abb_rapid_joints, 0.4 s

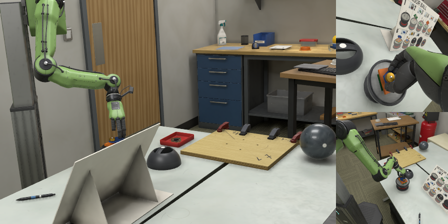R joints -15 35 93 -82 100, 308 -464 882, 0 6 -100, -4 -100 -6, 32, tips 15 23 124, 24 70 125, 6 70 125, -10 40 66. Torso joints 904. Base. Camera 133 -2298 1446, 20 95 -25, 97 -22 -5
MoveAbsJ [-15.2,34.5,93.2,-81.9,100.4], vmax, fine, tool0;
g_MoveTo 31.8;
Set_thumb [14.8,23.2,124.2];
Set_index [23.8,69.8,124.9];
Set_middle [6.4,70.4,125.1];
Set_ring [-10.1,40.5,65.6];
Set_torso [903.7];
Set_base [0.0,0.0,0.0];

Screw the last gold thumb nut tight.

MoveAbsJ [-24.0,39.0,96.8,-63.3,87.3], vmax, fine, tool0;
g_MoveTo 22.7;
Set_thumb [14.8,30.2,124.2];
Set_index [23.8,63.3,124.9];
Set_middle [6.4,65.6,125.0];
Set_ring [-10.1,40.5,65.8];
Set_base [0.0,-0.3,0.0];
